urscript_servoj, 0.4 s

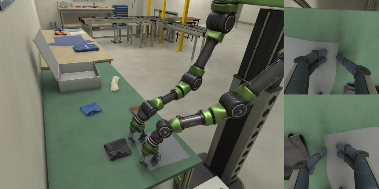R joints -7 18 63 -11 -44 -163, 625 -170 17, -3 0 -100, -100 9 3, 24, tips 0 -21 145, 12 20 147, -12 20 147. L joints -23 31 43 -19 -39 -149, 642 7 17, -4 0 -100, 100 -6 -4, 23, tips 0 20 145, 12 -20 146, -12 -20 147. Torso joints 738. Base. Camera 1002 522 817, -43 -75 -51, -88 47 4
servoj([-0.1187, 0.3159, 1.0942, -0.1918, -0.7637, -2.8373]) # right
rq_move(207) # right
set_thumb([0.000, -0.021, 0.145]) # right
set_index([0.012, 0.020, 0.147]) # right
set_middle([-0.012, 0.020, 0.147]) # right
servoj([-0.3979, 0.5328, 0.7506, -0.3306, -0.6757, -2.6076]) # left
rq_move(208) # left
set_thumb([0.000, 0.020, 0.145]) # left
set_index([0.012, -0.020, 0.146]) # left
set_middle([-0.012, -0.020, 0.147]) # left
set_torso([0.738])
set_base([0.000, 0.000, 0.0000])

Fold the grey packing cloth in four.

servoj([-0.1193, 0.3170, 1.0836, -0.1901, -0.7608, -2.8362]) # right
rq_move(224) # right
set_thumb([0.000, -0.014, 0.143]) # right
set_index([0.012, 0.014, 0.145]) # right
set_middle([-0.012, 0.015, 0.145]) # right
servoj([-0.3986, 0.5358, 0.7338, -0.3326, -0.6691, -2.6028]) # left
rq_move(222) # left
set_thumb([0.000, 0.015, 0.144]) # left
set_index([0.012, -0.015, 0.145]) # left
set_middle([-0.012, -0.014, 0.145]) # left
set_torso([0.737])
set_base([0.000, 0.000, 0.0002])
